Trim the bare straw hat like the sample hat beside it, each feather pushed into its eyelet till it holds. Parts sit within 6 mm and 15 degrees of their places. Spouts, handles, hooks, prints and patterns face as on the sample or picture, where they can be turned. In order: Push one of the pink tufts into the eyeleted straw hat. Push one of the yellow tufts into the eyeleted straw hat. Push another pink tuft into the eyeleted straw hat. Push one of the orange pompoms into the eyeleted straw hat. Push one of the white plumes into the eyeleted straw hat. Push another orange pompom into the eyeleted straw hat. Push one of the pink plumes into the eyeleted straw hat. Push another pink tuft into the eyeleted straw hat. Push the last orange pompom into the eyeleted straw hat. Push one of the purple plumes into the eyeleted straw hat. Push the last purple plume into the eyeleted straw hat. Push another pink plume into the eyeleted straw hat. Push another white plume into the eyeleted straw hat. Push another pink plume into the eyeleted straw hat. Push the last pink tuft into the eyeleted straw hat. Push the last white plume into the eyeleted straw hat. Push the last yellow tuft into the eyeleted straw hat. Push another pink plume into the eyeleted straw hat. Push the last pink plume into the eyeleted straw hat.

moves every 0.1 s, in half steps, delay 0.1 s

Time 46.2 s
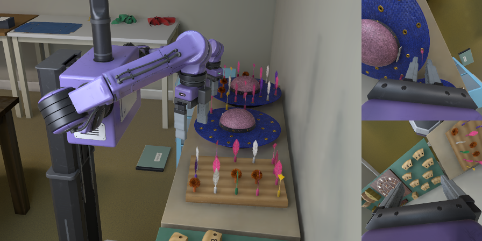C527 R507632501500600500555500584094e433604472 L538697719501600500439500580022e455655728

L512470389e534458507
L514496368
L515506360
L515508360
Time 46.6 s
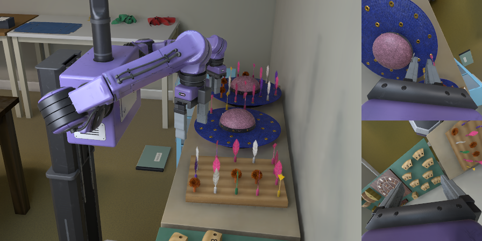C527 R507632501500600500555500584094e433604472 L540693699500600501439499580022e462647729

L515508360498500499528
L515508360
L515510360
L514510357
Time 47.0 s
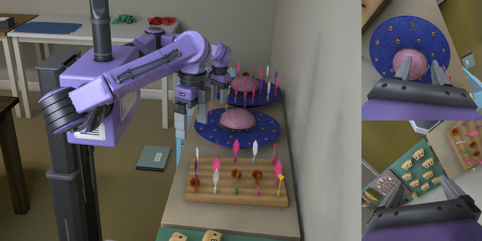C527 R507632501500600500555500584094e433604472 L542695677500600501439499580050e475632726

L516510358
L516508358e604418423
L516508358e602434412
L516508358e596448405
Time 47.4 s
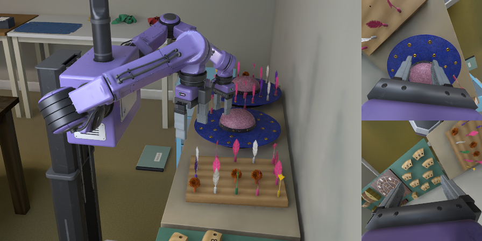C527 R507632501500600500555500584094e433604472 L544696654500600501439499579050e492617715

L516510358e591458396
L517508356e584466392
L515508355e578476387
L517508356e570486384
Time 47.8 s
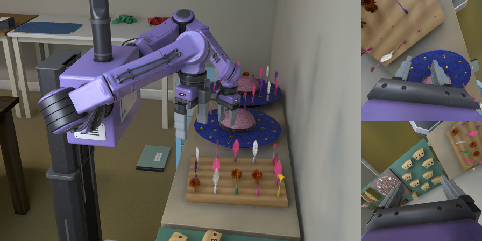C527 R507632501500600500555500584094e433604472 L547697631500600501439499580050e507611697

L516508358e561494380
L516508358e554500377
L516508358e545506376
L516508358e538514373
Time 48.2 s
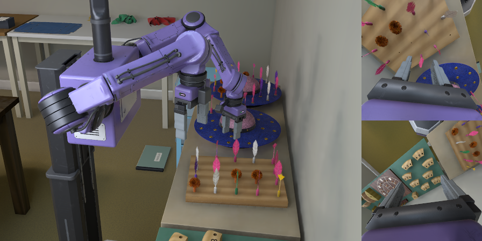C527 R507632501500600500555500584094e433604472 L549699608500600501439499579050e516610677

L517508367498500499500e528518382
L515508383e520522396
L512514410e513524419
L508520443
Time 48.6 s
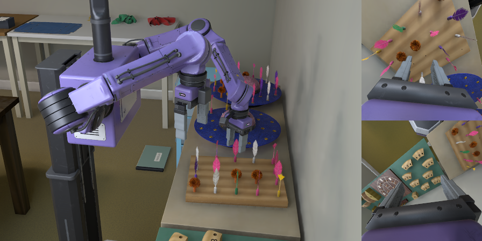C527 R507632501500600500555500584094e433604472 L551701588499600501439499579050e520613659

L506520470
hold
L501506496
hold
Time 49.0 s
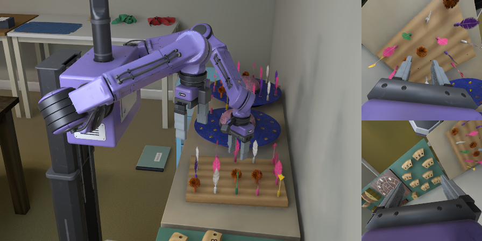C527 R507632501500600500555500584094e433604472 L551703584500600500439500579050e520615655

hold
hold
L502526501
L502556501
L500590500e512550487
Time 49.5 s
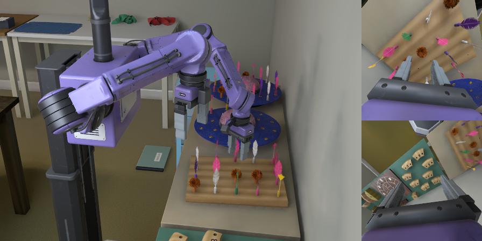C527 R507632501500600500555500584094e433604472 L551705584500600500439500580050e521617654

L500604500e513562484
L500596500
L500578500500500500494
L499548502
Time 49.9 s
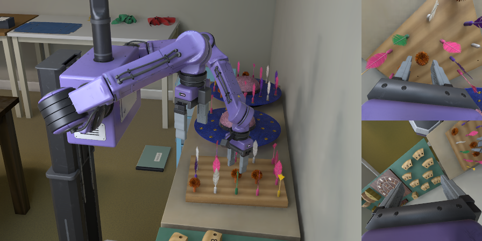C527 R507632501500600500555500584094e433604472 L552721584500600500439500579050e523626651

L499528502
hold
L500504500
hold
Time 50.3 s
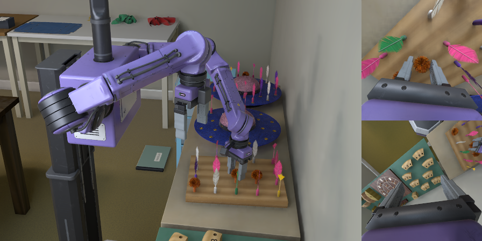C527 R507632501500600500555500584094e433604472 L551726584500600500439500579044e523628650

L500500500500500500488
hold
hold
hold
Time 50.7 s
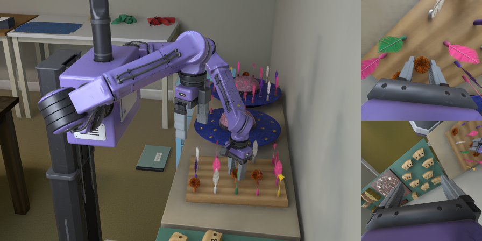C527 R507632501500600500555500584094e433604472 L551726584500600500439500579036e523628650

L500500500500500500490
L500500500500500500490
L500500500500500500490
L500500500500500500490
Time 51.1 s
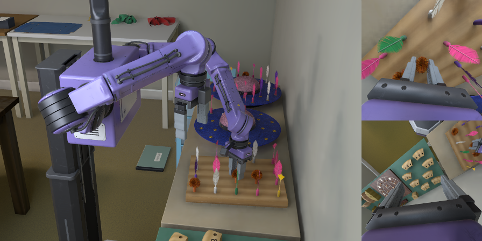C527 R507632501500600500555500584094e433604472 L552726584500600500439500580028e523628650

L500500500500500500490
L500500500500500500490
L500500500500500500490
L500500500498500499490
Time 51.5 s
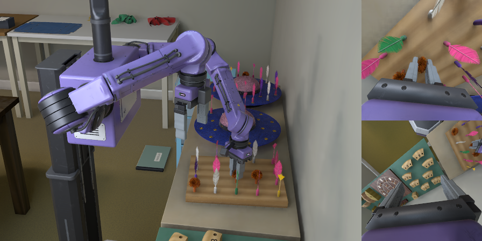C527 R507632501500600500555500584094e433604472 L552726584500600500439499580021e523628650

L500500500498500499490
hold
hold
L500484500
